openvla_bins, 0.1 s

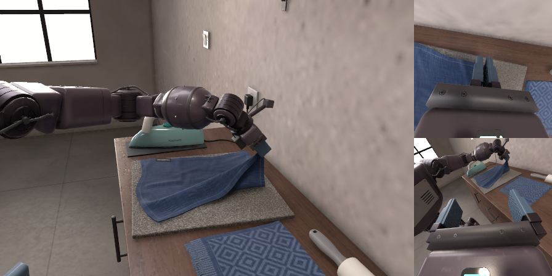R -217 122 296, 23 -32 92, 97 18 -19, 94. L 166 33 976, 62 64 46, 26 38 -89, 5. Camera 1395, 1 -92 -39

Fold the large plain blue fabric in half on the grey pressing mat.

128 128 128 128 128 128 255 124 124 142 128 124 126 19
